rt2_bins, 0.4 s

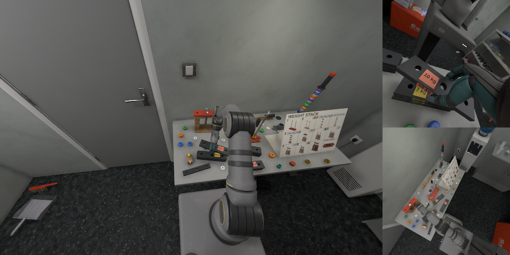R 429 -45 120, -7 -10 -99, -84 55 1, 42, tips 12 15 105, 17 69 105, 3 72 105. Base. Camera 19 149 790, 66 -8 -75, -12 -99 0

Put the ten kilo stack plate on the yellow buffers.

0 139 104 171 128 127 35 168 128 128 128 128 128 128 128 128 128 128 128 128
